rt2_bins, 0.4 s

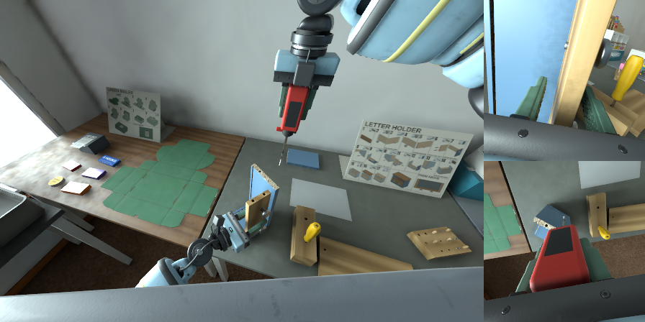R 477 -145 1232, 1 0 -100, -29 -96 -1, 42. L 382 -74 905, 50 -87 0, -87 -50 0, 46. Base. Head -3 45. Camera 126 -4 1421, 71 -4 -70, -5 -100 0

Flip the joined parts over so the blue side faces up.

0 128 128 128 128 128 128 181 128 127 128 128 128 128 241 128 128 128 128 128
